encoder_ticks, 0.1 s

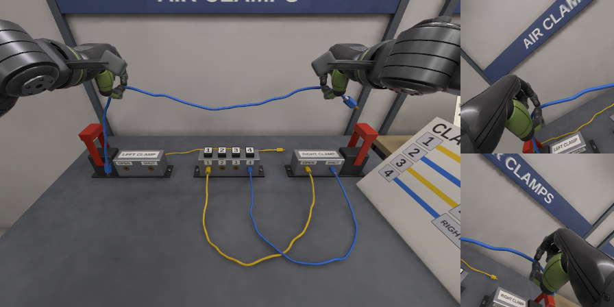R joints 135 53 -111 115 52 -61 75, 556 -212 378, 58 -1 -81, 81 -1 58, 0, tips 18 35 107, 20 50 108, 7 45 63, -10 43 56, -22 42 51. L joints 92 56 -58 115 46 -78 53, 554 240 379, 58 0 -82, -82 0 -58, 0, tips 17 -36 106, 19 -51 108, 7 -45 63, -10 -43 56, -22 -42 51. Torso joints 369. Base. Head 0 37. Camera 103 1 532, 80 0 -60, 0 -100 0
3582,2654,780,3355,2642,1351,2906,0,18,35,107,20,50,108,7,45,63,-10,43,56,-22,42,51,3097,2679,1392,3353,2569,1157,2649,0,17,-36,106,19,-51,108,7,-45,63,-10,-43,56,-22,-42,51,369,0,0,2048,2047,2472

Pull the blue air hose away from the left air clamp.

3580,2652,779,3351,2641,1353,2906,0,19,46,101,21,41,101,7,45,63,-10,43,56,-21,42,51,3095,2678,1391,3350,2568,1159,2647,0,18,-46,101,22,-41,102,7,-44,63,-10,-42,56,-21,-41,52,369,-24,0,2047,2047,2472
